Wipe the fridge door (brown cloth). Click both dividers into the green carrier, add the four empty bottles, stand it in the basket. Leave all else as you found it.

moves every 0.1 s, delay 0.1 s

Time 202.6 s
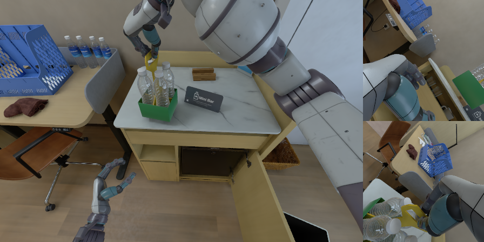C549 R471550373510591541403500525000t521547653i530564655m506566654e585560325 L440641307567500574574500433066t522486653i530399654m506399655e423624138 E503549

hold
hold
hold
hold
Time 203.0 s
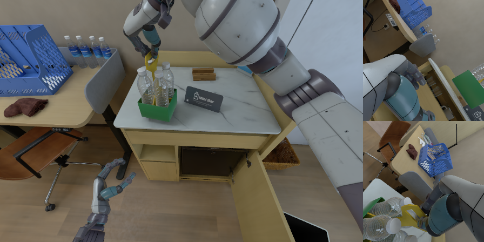C549 R471550373510591541403500525000t521547653i530564655m506566654e585560325 L440641307567500574574500433066t522486653i530399654m506399655e423624138 E503549

hold
hold
hold
hold
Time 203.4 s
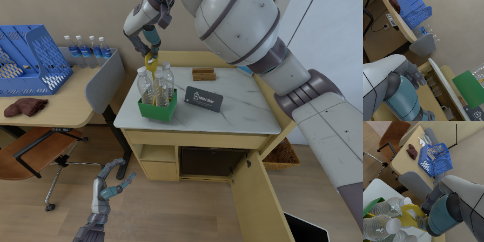C549 R471550373511591541403500525000t521547653i530564655m506566654e585560325 L440641307567500574574500433066t522486653i530399654m506399655e423624138 E503549

R520483488500501500500e517490496
R540466477500502500500
R557456473
R561462476499502500500
